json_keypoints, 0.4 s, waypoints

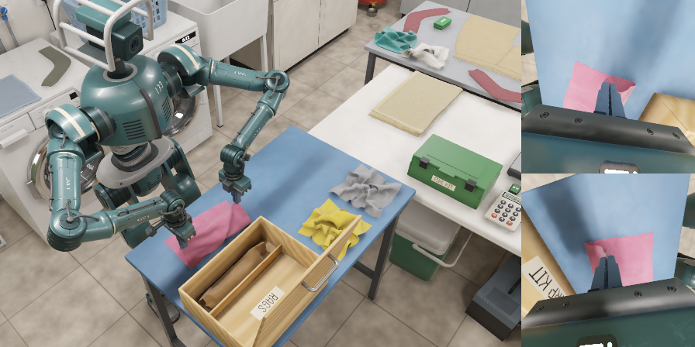R 347 -129 873, 0 1 -100, -100 2 0, 3. L 354 119 877, 1 -1 -100, 100 -1 1, 2. Base. Camera 1142 -591 2084, -48 51 -72, 75 66 -4
{"right": {"points": [346.9, -130.2, 993.0, 358.4, -128.9, 873.0, 335.8, -128.4, 873.0]}, "left": {"points": [353.0, 120.2, 997.3, 364.6, 119.3, 877.4, 343.0, 119.5, 877.3]}, "base": [0.0, 0.0, 0.000]}

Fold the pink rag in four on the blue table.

{"right": {"points": [316.6, -129.8, 965.5, 329.1, -128.5, 845.5, 304.5, -127.9, 845.5]}, "left": {"points": [323.0, 121.0, 967.2, 335.2, 120.1, 847.3, 312.2, 120.3, 847.2]}, "base": [0.0, -0.1, 0.000]}
